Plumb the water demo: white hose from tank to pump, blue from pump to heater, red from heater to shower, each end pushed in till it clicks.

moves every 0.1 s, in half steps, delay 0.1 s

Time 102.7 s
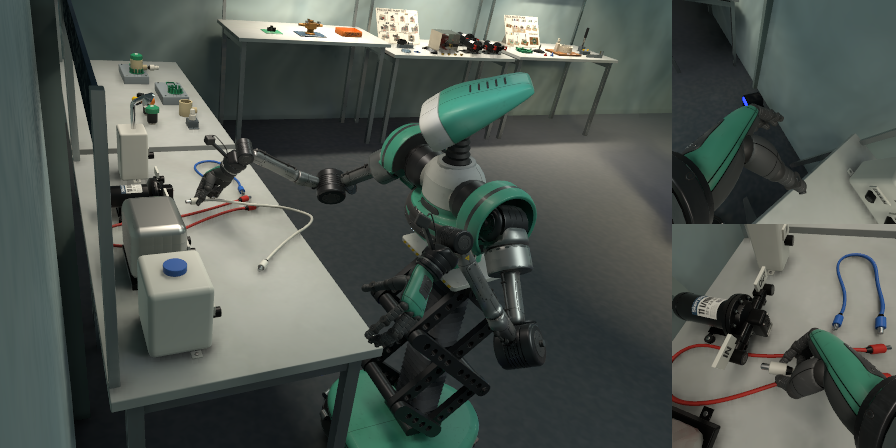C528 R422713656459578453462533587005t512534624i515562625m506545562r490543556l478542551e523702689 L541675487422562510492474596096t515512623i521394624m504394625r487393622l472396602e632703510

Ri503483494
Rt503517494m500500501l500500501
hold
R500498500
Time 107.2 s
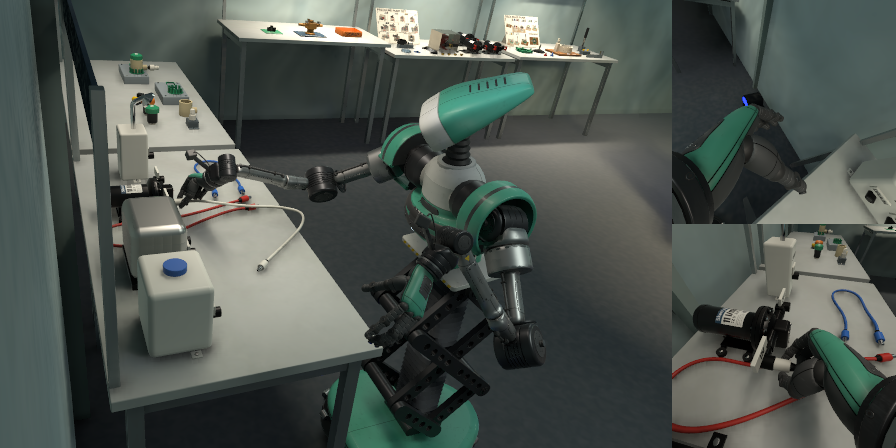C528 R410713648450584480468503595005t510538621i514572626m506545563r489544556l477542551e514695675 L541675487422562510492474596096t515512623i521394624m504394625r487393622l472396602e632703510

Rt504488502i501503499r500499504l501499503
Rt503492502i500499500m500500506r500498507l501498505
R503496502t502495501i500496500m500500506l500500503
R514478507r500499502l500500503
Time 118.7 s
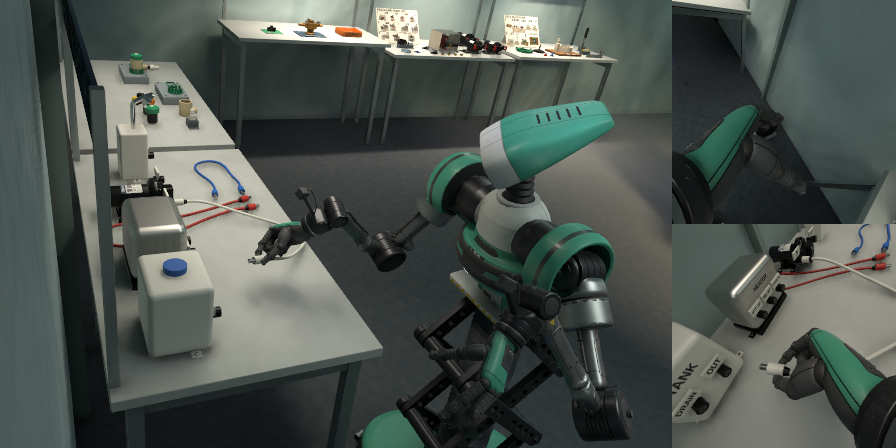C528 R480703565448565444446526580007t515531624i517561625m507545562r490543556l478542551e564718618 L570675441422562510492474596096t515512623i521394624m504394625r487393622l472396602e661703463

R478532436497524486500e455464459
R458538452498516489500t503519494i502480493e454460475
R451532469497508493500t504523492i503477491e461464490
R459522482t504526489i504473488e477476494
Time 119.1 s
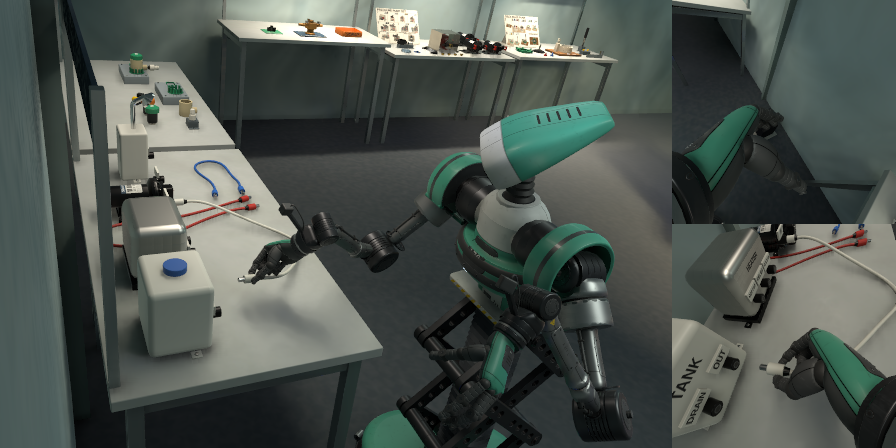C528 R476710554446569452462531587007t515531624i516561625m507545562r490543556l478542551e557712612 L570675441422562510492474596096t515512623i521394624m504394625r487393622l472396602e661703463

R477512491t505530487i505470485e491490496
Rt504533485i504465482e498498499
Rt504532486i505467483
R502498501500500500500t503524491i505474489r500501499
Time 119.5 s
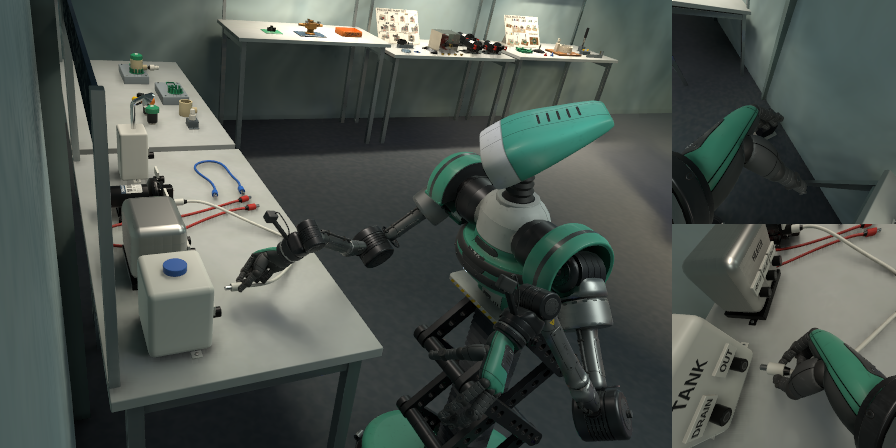C528 R470713551447569451463533587006t515532624i516561625m507545562r490543556l478542551e554708611 L570675441422562510492474596096t515512623i521394624m504394625r487393622l472396602e661703463

Rt502517495i503481493m500500499
R500500500
Rm500500501
hold
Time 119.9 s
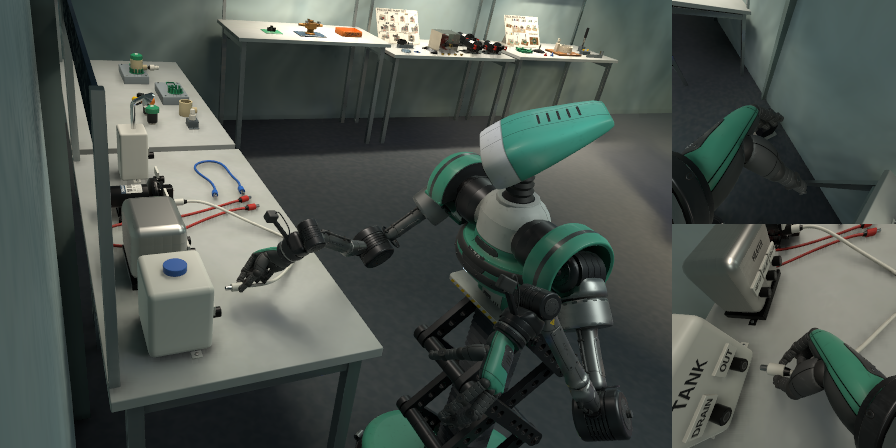C528 R470713551447569451463532587007t514531624i515561625m507545561r490544555l478542550e554709611 L570675441422562510492474596096t515512623i521394624m504394625r487393622l472396602e661703463

hold
R493500495499502502500
R488500489
R486498485499504502500e491486489
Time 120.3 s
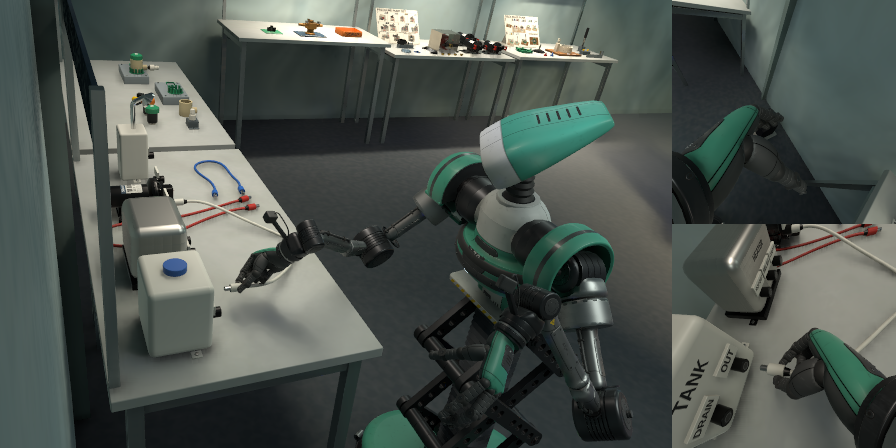C528 R469713550446569452463533587007t514531624i515561625m507545563r490544555l478542550e554708610 L570675441422562510492474596096t515512623i521394624m504394625r487393622l472396602e661703463

R483498486499504504500e486484493
R481500489e485482497
R481500492499502502500e485484497
R483498493e487484494
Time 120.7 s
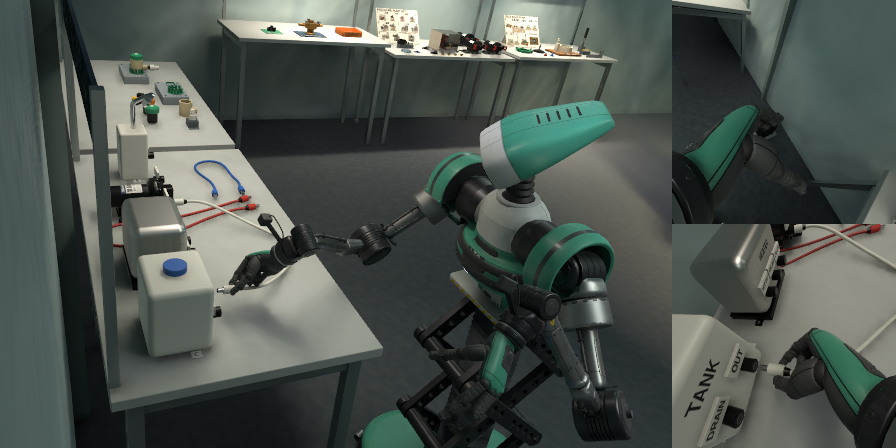C528 R466713548444568453465532588007t514531624i515561625m507545563r490544555l478542550e552705608 L570675441422562510492474596096t515512623i521394624m504394625r487393622l472396602e661703463

R484500491
R485498490502500501500
R488496489503500502500
R490494486505500503500t503520493i504479492r500500501
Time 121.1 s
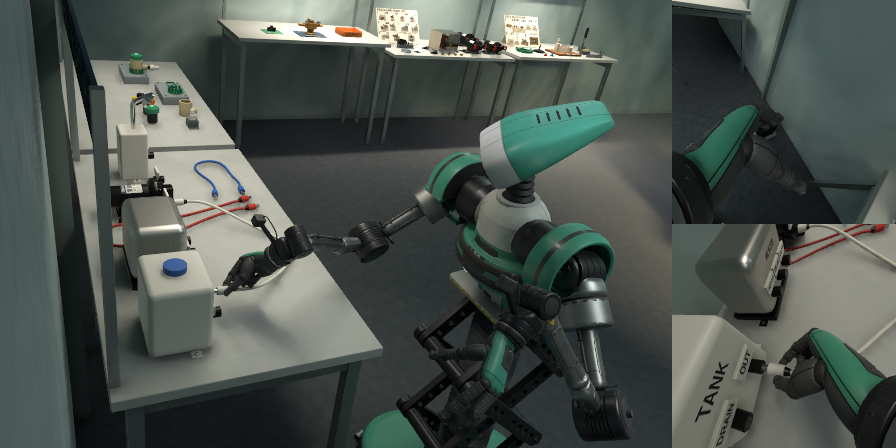C528 R462713546443568453465532588007t514531624i515561626m507545563r490544555l478542550e550703607 L570675441422562510492474596096t515512623i521394624m504394625r487393622l472396602e661703463

R491494482509500504500t504524491i505475490
R489496478516500509500t505527489i506471487
R491498477522498510500t504530487i506467484
R491498474527498514500t505532485i507463481
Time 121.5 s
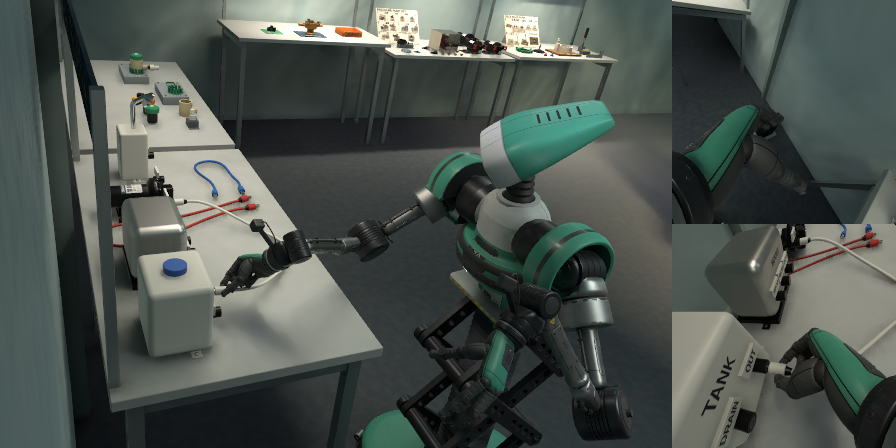C528 R461713545440570460465522591005t514534623i515563626m507545563r490544556l478542551e549700603 L570674441422562510492475596096t515512623i521394624m504394625r487393622l472396602e661703463

R489500473532498517500t506534483i509460478
R488502472534498518500
R487504474534496518500
R485504475535496517500t506530485
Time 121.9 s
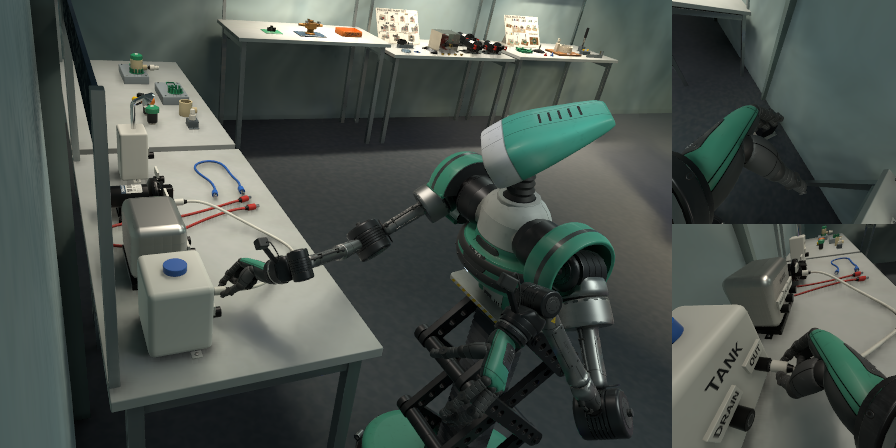C528 R461713543433571477465497594002t513539621i514568626m507545563r490544556l478542551e549697599 L571674441422562510492475596096t515512623i521394624m504394625r487393622l472396602e661703463

R483504479530496516500
R483500483508496506500
R486498488480496494500
R484496491466496486500e493498514
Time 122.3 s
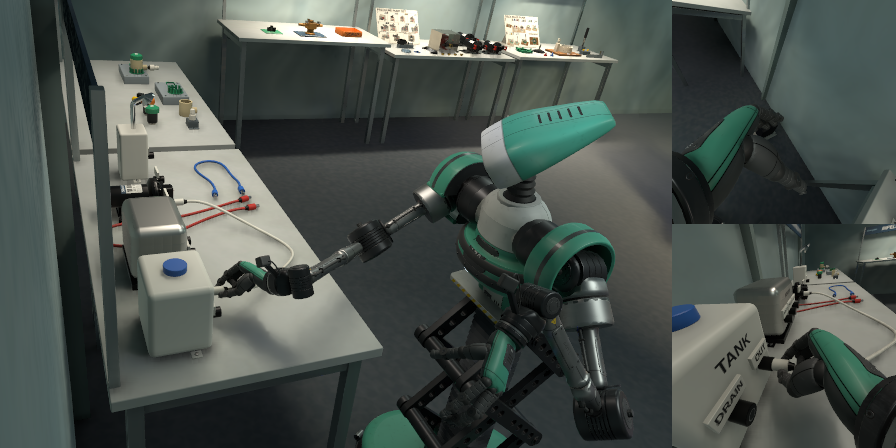C528 R460713542430569484465486593001t512542621i514570627m507545563r490544556l478542551e549696595 L571674441422562510492475596096t515512623i521394624m504394625r487393622l472396602e661703463

R484496491466494486500
R485498490478494492500
hold
R489500488497496501500
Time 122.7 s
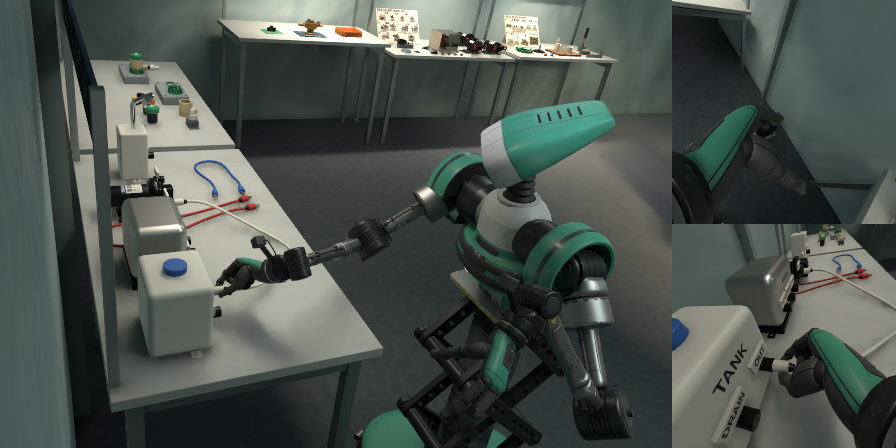C528 R459712542434571473465502593002t510540621i514569626m507545563r490544556l478542551e548696598 L571674441422562510492475596096t515512623i521394624m504394625r487393622l472396602e661703463

R489500488497496501500
hold
R496500495
R503498502
R503498502
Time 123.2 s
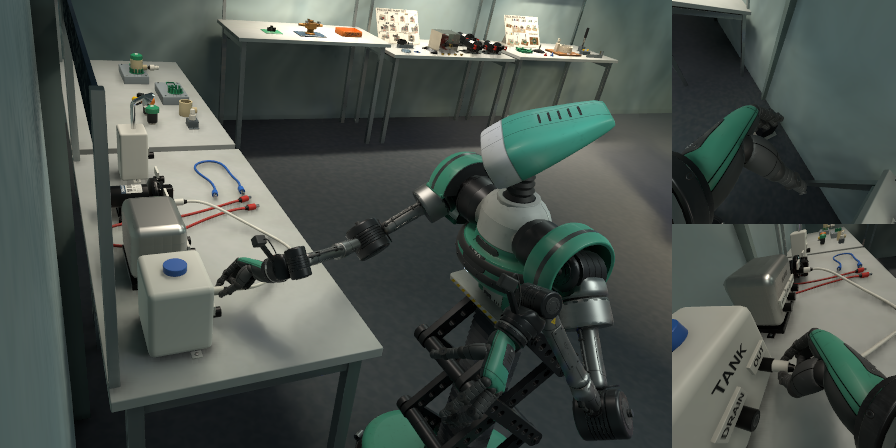C528 R460712542435570472464503593002t511540622i514568626m507545563r490544556l478542551e548697599 L570674441422562510492474596096t515512623i521394624m504394625r487393622l472396602e661703463

hold
hold
Rt507528486
Rt506519491i507465486m500500502r500499501l500499501
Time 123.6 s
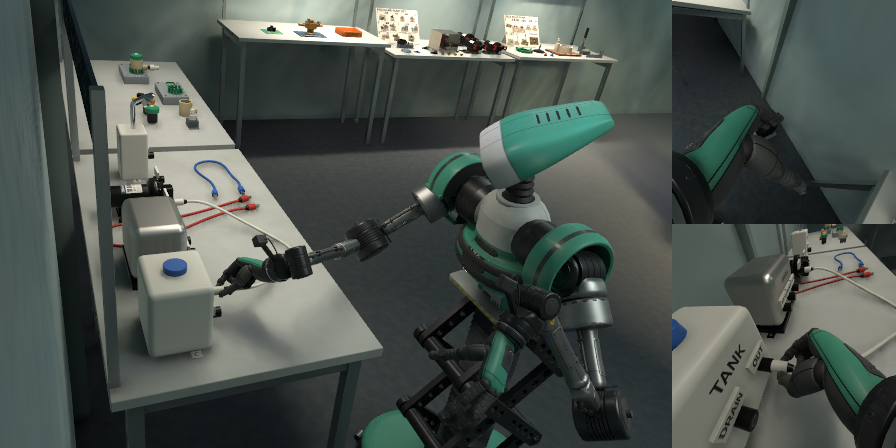C528 R460713543435570472463503593002t512539622i514568626m507545563r490544556l478542551e548698600 L570675441422562510492474596096t515512623i521394624m504394625r487393622l472396602e661703463

Rt504499499i503486496m500499503r500498505l501499503
R502498497t503486502i501502499m500499509r500498506l501498507
Rt503485502i500505499m500499506l501499505
Rt502485502i500506499
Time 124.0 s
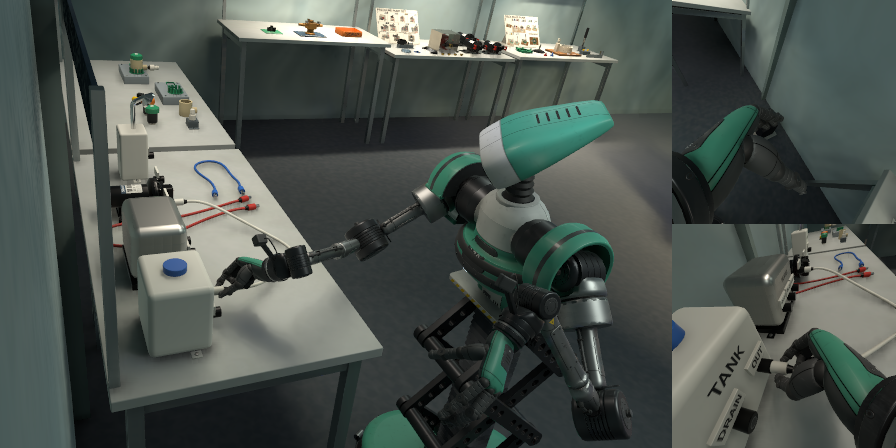C528 R460713543435570471463504593010t514531623i515569626m507544569r490541561l479540555e548698600 L570675441422562510492474596096t515512623i521394624m504394625r487393622l472396602e661703463

Rt501494501m500500502r500500502l500500502
Rt500499500i500501500m500500504r500500502
R503496502r500500502l500500502
R518480510i500498501r500500502
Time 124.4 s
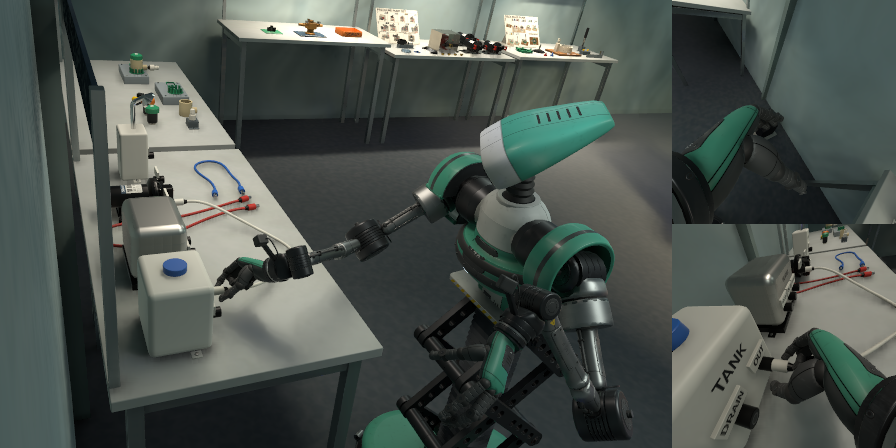C528 R460712542435570471463504593022t516521624i515573625m507544573r490541564l478540558e548698600 L570675441422562510492474596096t515512623i521394624m504394625r487393622l472396602e661703463

R536462518500498500500i500498500
R549446524493492500500r500499501l500499501
R556438529487484498500r500499501e502520557
R553438529481476496500e502520564
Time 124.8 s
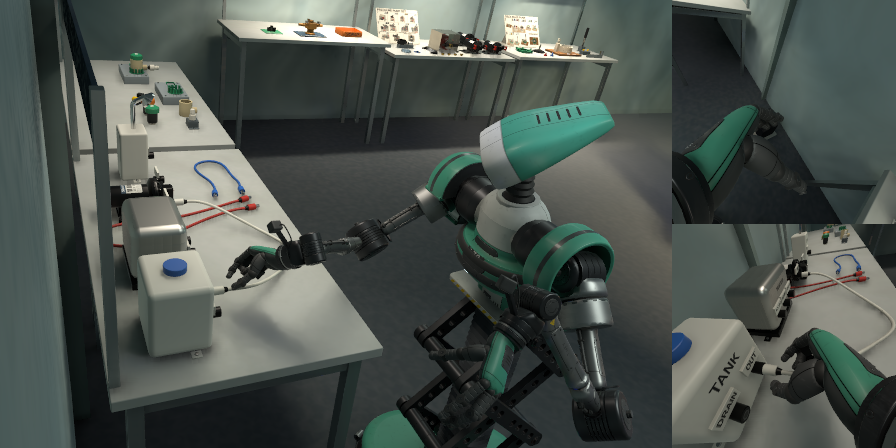C528 R468704546436569466459507591021t515522624i515572625m507544574r490541566l478539559e549700605 L570675441422562510492474596096t515512623i521394624m504394625r487393622l472396602e661703463

R548442529479472495500
R547444527479472495500
R547442527481474496500
R543446525485480497500
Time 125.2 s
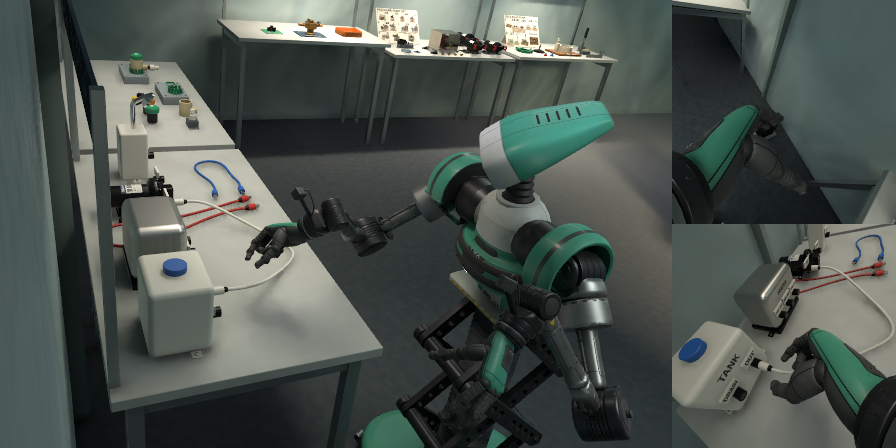C528 R479691551446564445443521580021t515522624i515572625m507544574r490540566l478539560e550704617 L570675441422562510492474596096t515512623i521394624m504394625r487393622l472396602e661703463

R538454519492488497500
R522474510497496498500
R508490503
hold
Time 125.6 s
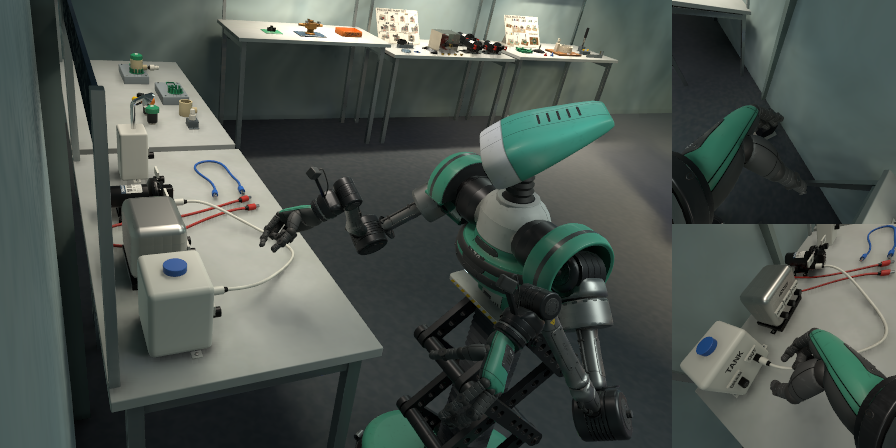C528 R485683554452562438438526574021t515522624i515572625m507544574r490540566l478539560e551705621 L570675441422562510492474596096t515512623i521394624m504394625r487393622l472396602e661703463

hold
hold
R500498500 B500495500
B500486500
B500475500
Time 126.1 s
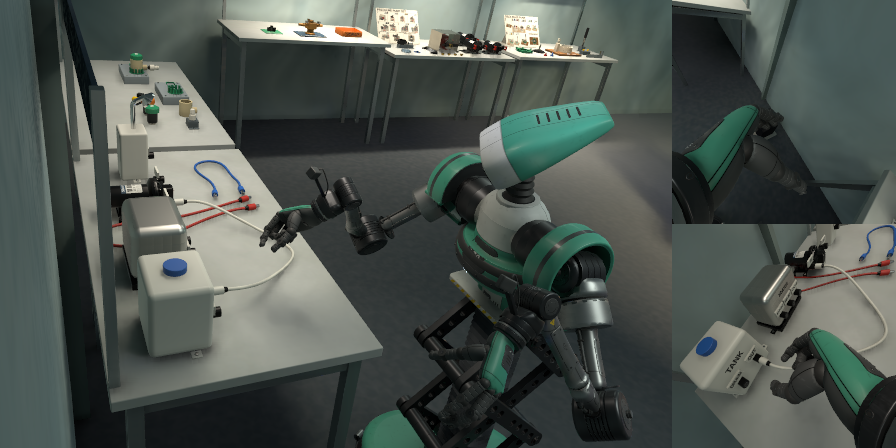C528 R485683554451562438438526574021t515522624i515572625m507544574r490540566l478539560e549705623 L570675441422562510492474596096t515512623i521394624m504394625r487393622l472396602e660703465

B500465500
B500456500
B501448500
B501443499
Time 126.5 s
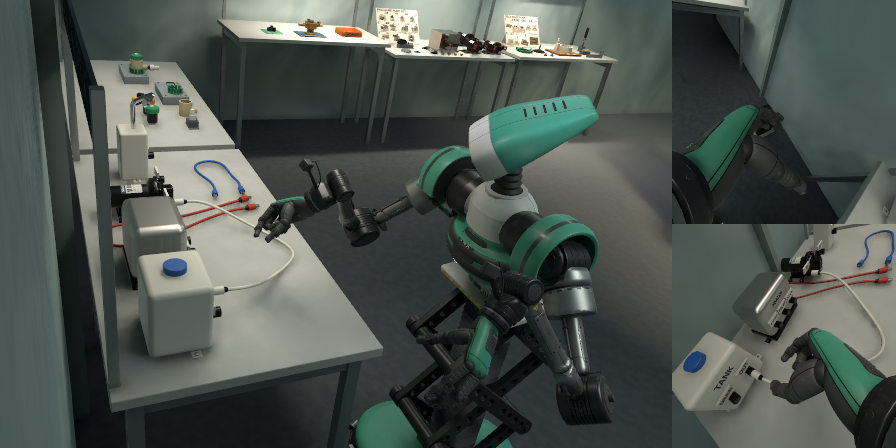C528 R478683569451562438438526574021t515522624i515572625m507544574r490540566l478539560e542705639 L563675456422562510492474596096t515512623i521394624m504394625r487393622l472396602e652703481

B500440499
B500438500
B500437500
B500438500
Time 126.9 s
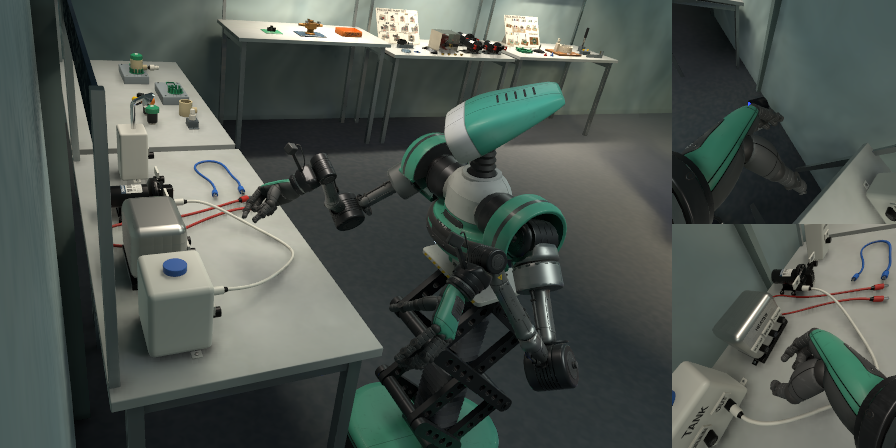C528 R469683590451562438438526574021t515522624i515572625m507544574r490540566l478539560e534705657 L553675476422562510492474596096t515512623i521394624m504394625r487393622l472396602e644703498

B500441499
B501446500
B501453500
B500461500
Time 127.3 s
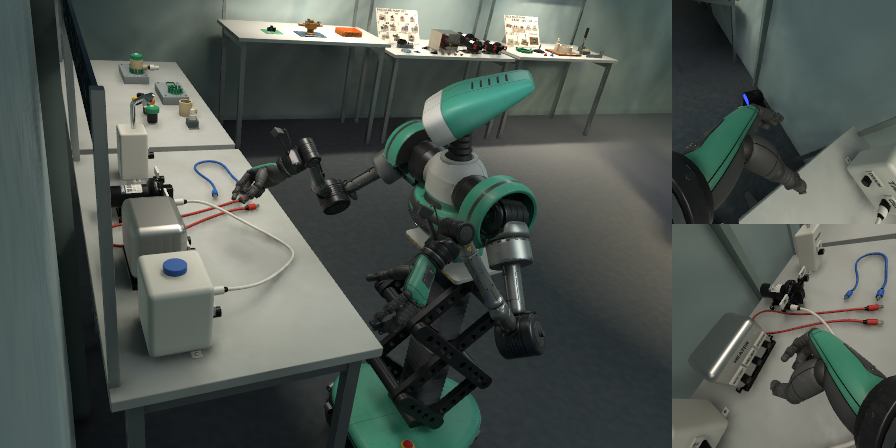C528 R457683615451562438438526574021t515522624i515572625m507544574r490540566l478539560e522705684 L542674502422562510492475596096t515512623i521394624m504394625r487393622l472396602e632703525

B500470500
B500480500
B500491500
hold
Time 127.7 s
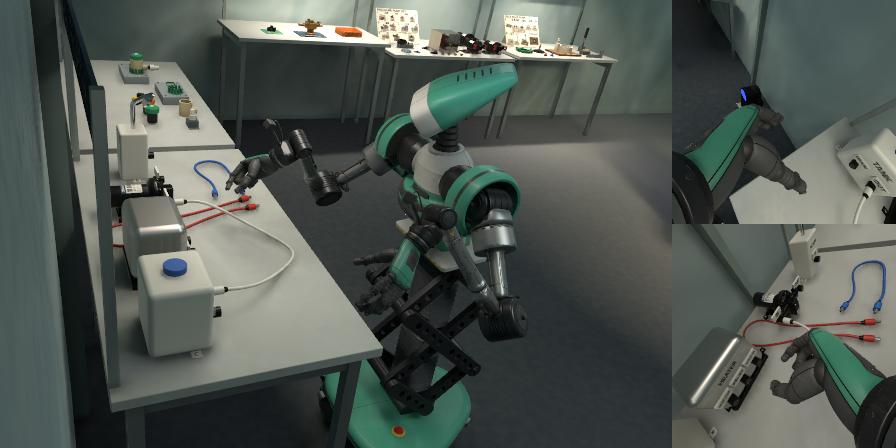C528 R452683625451561438438526574021t515522624i515572625m507544574r490540566l478539560e518705692 L537674512422562510492475596096t515512623i521394624m504394625r487393622l472396602e628703533

hold
hold
hold
hold
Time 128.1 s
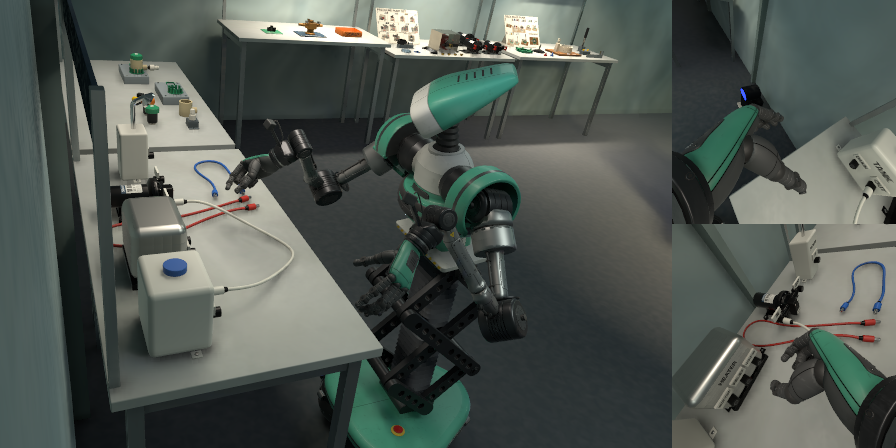C528 R453683625451562438438526574021t515522624i515572625m507544574r490540566l478539560e518705692 L537675511422562510492474596096t515512623i521394624m504394625r487393622l472396602e628703533

hold
hold
hold
hold
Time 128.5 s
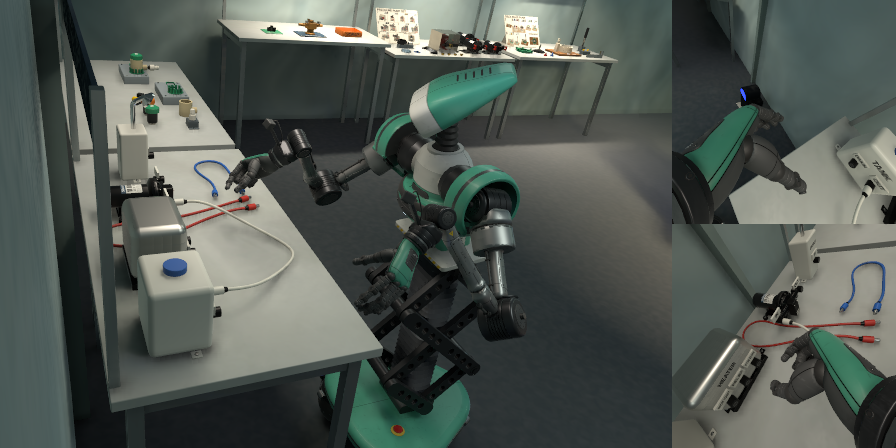C528 R452683625451562438438526574021t515522624i515572625m507544574r490540566l478539560e518705692 L537675512422562510492474596096t515512623i521394624m504394625r487393622l472396602e628703534

hold
R497506529502494501500t500501500
R494514559502488501500t500507499i501493499m500500499r500500499l501501499
R490518585502480504500t500501500i500499500m499500500r499500500l501500500
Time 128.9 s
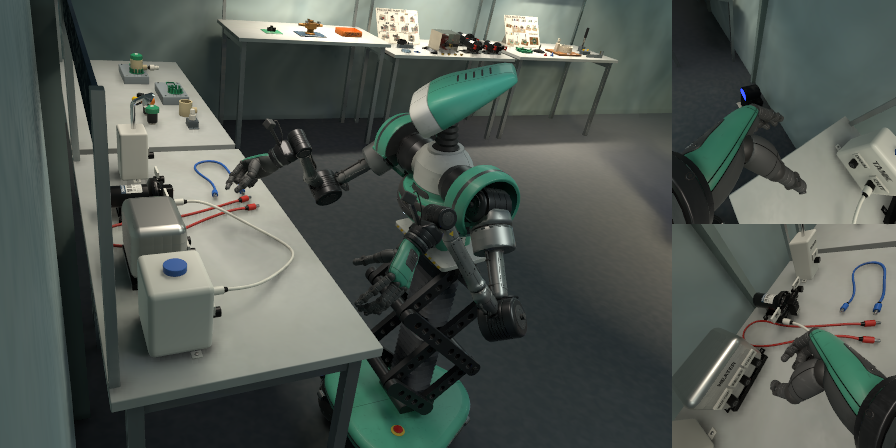C528 R452684627452562438437526574021t515522624i515572625m507544574r490540566l478539560e519706694 L537675511422562510492474596096t515512623i521394624m504394625r487393622l472396602e628703534

R488520599502474504500t500507499i500494499m500500499r500500499l501500499
R488520606504470505500t499498501i499502501m500500501r500500501l500500501e553508614
R488518606505466506500
R487516603504464508500
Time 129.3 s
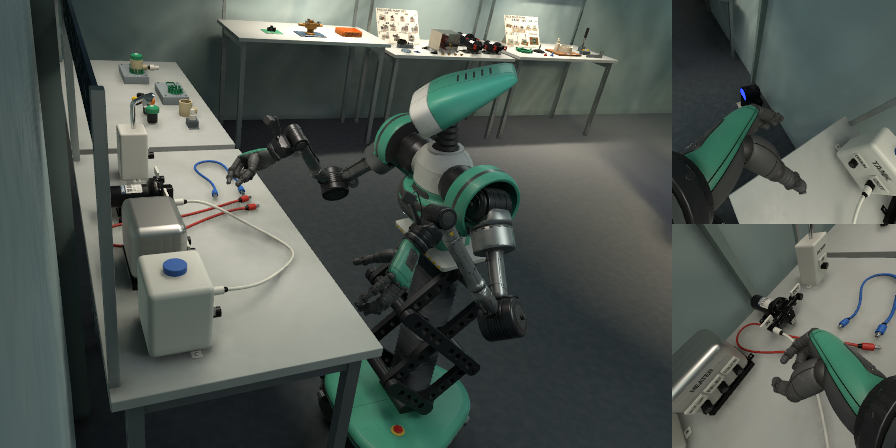C528 R450688646462562431425523562013t515527624i515567625m506544574r490540566l479539559e527709714 L537675512422562510492474596096t515512623i521394624m504394625r487393622l472396602e628703534

R488514599503464507500t500498500i500501500
R489512594505464506500l500500499
R488510591505462506500
R488510589505462506500
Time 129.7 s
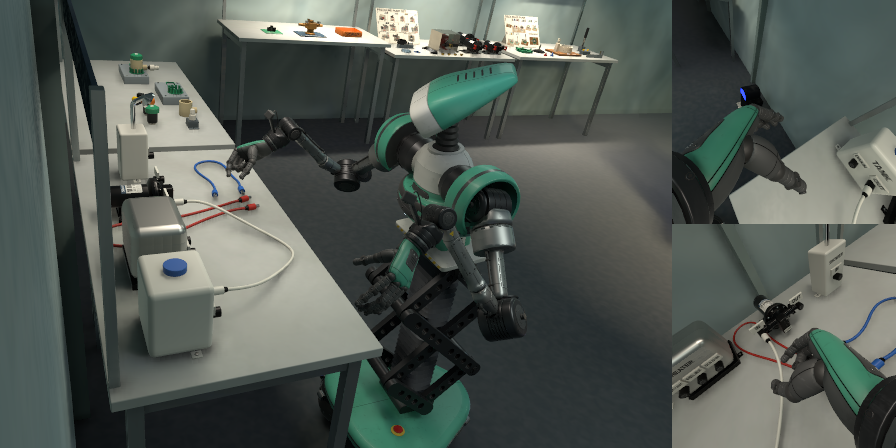C528 R448691669480563425409516537019t515523625i515570626m506544575r490540567l478539560e541707733 L537675512422562510492474596096t515512623i521394624m504394625r487393622l472396602e628703534

R489510587505464506500
R489510587507464507500
R489510587507462507500
R488510589507462507500
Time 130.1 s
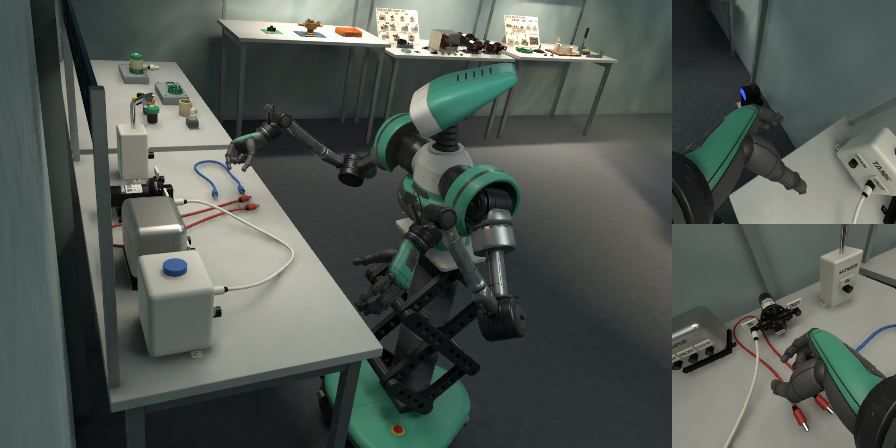C528 R446693685495565424402511516019t515523625i515570626m506544575r490540567l478539559e543705737 L537675512422562510492474596096t515512623i521394624m504394625r487393622l472396602e628703534

R488512591507464507500
R487516596509464508500
R488522599508464510500
R488530599506466509500
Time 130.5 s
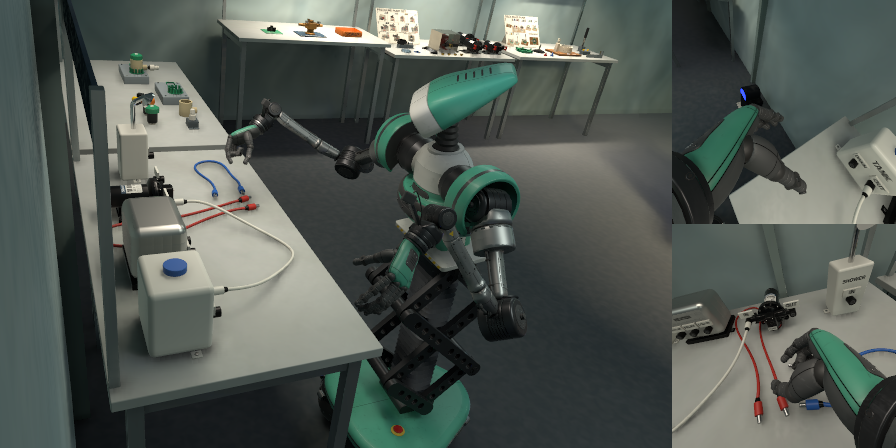C528 R444697708513569429401505486019t515523625i515570626m506544575r490540567l478539559e537697741 L537675512422562510492474596096t515512623i521394624m504394625r487393622l472396602e628703534

R487542596507472507500
R490556581505478506500
R496566563504486505500
R500566532503494502500
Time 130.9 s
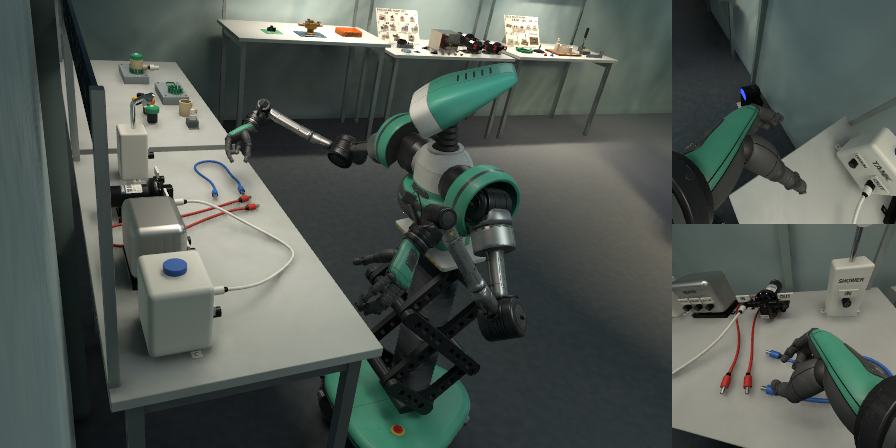C528 R442705725522572434405501469019t515523625i515570626m506544575r490540567l478539559e531690741 L537675512422562510492474596096t515512623i521394624m504394625r487393622l472396602e628703534

R503554507
R503532495
hold
hold
